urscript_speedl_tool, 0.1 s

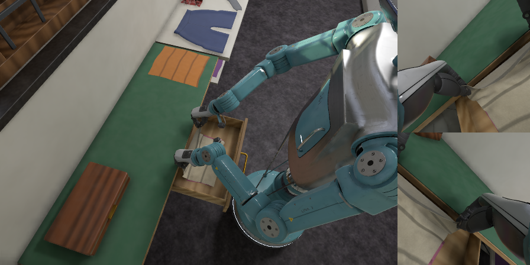R 37 900 606, -2 100 0, -96 -2 28, 0, tips 14 41 125, 22 48 125, 4 49 126. L -23 901 407, -2 100 1, 96 2 -29, 0, tips 15 -43 126, 17 -53 126, 4 -45 124. Base. Camera 1696, 3 85 53, 100 -4 0

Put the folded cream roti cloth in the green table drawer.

speedl(in_tool([0.002, -0.059, 0.042, -0.13, 0.00, -0.01]), a=5) # right
rq_move(255) # right
set_thumb([0.000, 0.000, 0.000]) # right
set_index([0.000, 0.000, 0.000]) # right
set_middle([0.000, 0.000, 0.000]) # right
speedl(in_tool([0.000, 0.063, 0.043, 0.11, -0.01, 0.01]), a=5) # left
rq_move(255) # left
set_thumb([0.000, 0.000, 0.000]) # left
set_index([0.000, 0.000, 0.000]) # left
set_middle([0.000, 0.000, 0.000]) # left
set_base([0.000, 0.000, 0.00])
